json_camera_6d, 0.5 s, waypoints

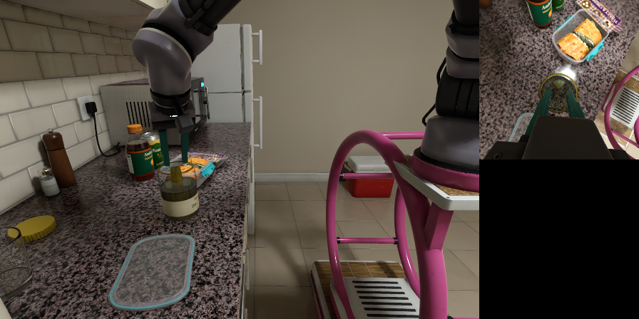R -143 -2 569, -12 72 68, 93 -16 33, 28. Camera 1254, -3 -93 -36
{"arm": {"position": [-0.143, -0.002, 0.569], "rotation": [-0.354, -0.673, 0.649, 0.928, -0.165, 0.335], "gripper": 0.028}}

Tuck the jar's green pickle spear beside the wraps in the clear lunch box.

{"arm": {"position": [-0.149, 0.035, 0.605], "rotation": [-0.353, -0.674, 0.649, 0.928, -0.163, 0.335], "gripper": 0.028}}
